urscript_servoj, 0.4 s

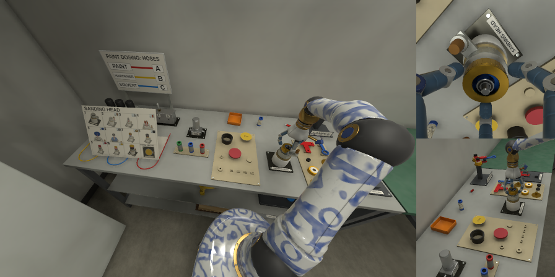R joints 38 34 25 85 -15 65 -120, 537 -184 1000, -1 0 -100, -34 94 0, 63, tips 0 -39 146, 35 20 146, -34 20 147. Torso joints 538. Base. Head 9 47. Camera 19 163 1562, 67 10 -73, 15 -99 0
servoj([0.6699, 0.5921, 0.4443, 1.4866, -0.2687, 1.1314, -2.0899])
rq_move(141)
set_thumb([0.000, -0.039, 0.146])
set_index([0.035, 0.020, 0.146])
set_middle([-0.034, 0.020, 0.147])
set_torso([0.538])
set_base([0.000, 0.000, 0.0000])
set_head([0.1489, 0.8219])

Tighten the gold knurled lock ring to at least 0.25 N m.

servoj([0.7476, 0.6140, 0.5674, 1.4930, -0.3540, 1.1431, -2.6221])
rq_move(179)
set_thumb([0.000, -0.029, 0.144])
set_index([0.022, 0.013, 0.143])
set_middle([-0.021, 0.013, 0.143])
set_head([0.1464, 0.8199])
